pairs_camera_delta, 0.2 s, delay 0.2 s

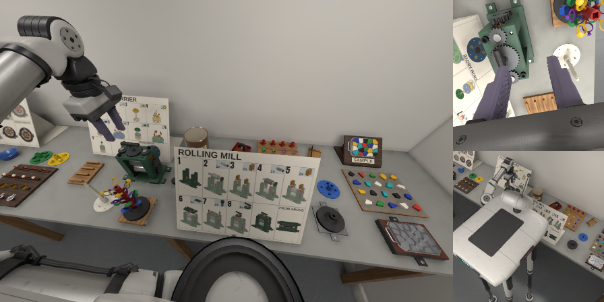R -330 -57 447, -2 69 72, -11 71 -69, 40. Base. Head 9 46. Camera 1458, 0 -70 -72

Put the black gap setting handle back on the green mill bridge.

done
